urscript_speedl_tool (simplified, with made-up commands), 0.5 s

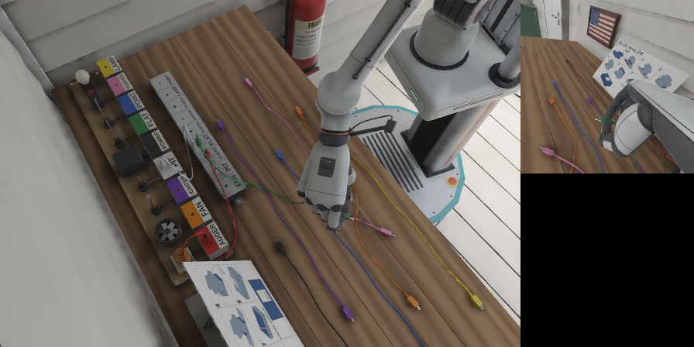R 188 971 390, 26 95 -20, -41 -8 -91, 0, tips 24 52 154, 26 80 157, 9 64 89, -14 61 80, -31 59 72. Base. Camera 1119, 0 89 46, 100 0 0

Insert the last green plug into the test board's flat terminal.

speedl(in_tool([-0.195, 0.094, -0.075, -0.06, -0.41, -0.15]), a=5)
rq_move(255)
set_thumb([0.000, -0.002, 0.000])
set_index([0.000, 0.000, 0.000])
set_middle([0.000, 0.001, -0.002])
set_ring([0.001, 0.001, -0.001])
set_little([-0.001, 0.002, -0.002])
set_base([0.000, 0.000, 0.000])
